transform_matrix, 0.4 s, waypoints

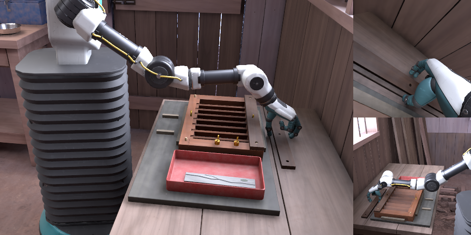R 701 -339 15, 3 -1 -100, 98 -21 3, 55, tips 14 11 124, 24 82 125, 7 82 125, -10 40 66, -22 39 59. Base. Camera 247 -1334 603, 9 88 -46, 100 -9 1
matrix: 0.213 0.977 0.026 0.701 0.977 -0.213 -0.006 -0.339 -0.001 0.027 -1.000 0.015; gripper: 0.055; thumb: 0.014 0.011 0.124; index: 0.024 0.082 0.125; middle: 0.007 0.082 0.125; ring: -0.010 0.040 0.066; little: -0.022 0.039 0.059
base: 0.000 0.000 0.000

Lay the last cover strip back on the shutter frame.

matrix: 0.205 0.978 0.025 0.701 0.979 -0.205 -0.005 -0.339 0.000 0.026 -1.000 0.013; gripper: 0.046; thumb: 0.015 0.016 0.124; index: 0.024 0.077 0.125; middle: 0.007 0.077 0.125; ring: -0.010 0.040 0.065; little: -0.021 0.039 0.059
